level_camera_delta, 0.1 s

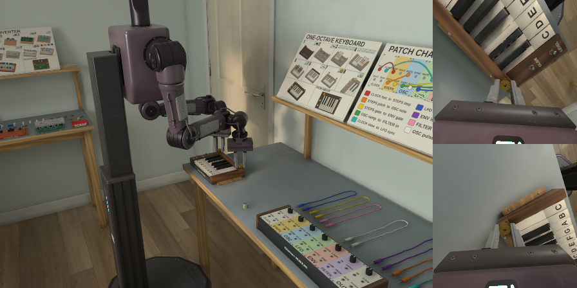R 78 741 1613, 0 100 0, -100 0 -1, 24. L -14 740 1805, 0 100 0, -94 0 34, 22. Base. Camera 804, -1 37 93, 100 4 0

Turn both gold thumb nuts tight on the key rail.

R500501499500554500476 L501500499500553500478 B500500500
